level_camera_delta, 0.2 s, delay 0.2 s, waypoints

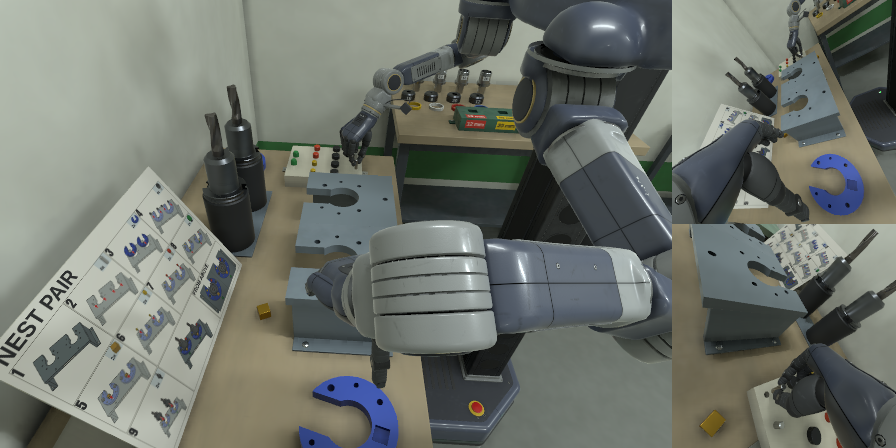R 78 563 972, 0 100 0, -77 0 -64, 0, tips 15 37 124, 16 58 125, 6 44 71, -10 40 62, -22 40 56. L 39 371 256, 0 100 0, 30 0 -95, 96, tips 15 12 123, 21 -106 124, 4 -106 125, -13 -107 122, -28 -104 102. Base. Camera 656, 2 64 77, 100 -3 0

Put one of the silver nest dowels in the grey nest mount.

R499423454500478500501t500506498i501494498m500500496r500501496l501501497 L499501500499500500500 B500500500
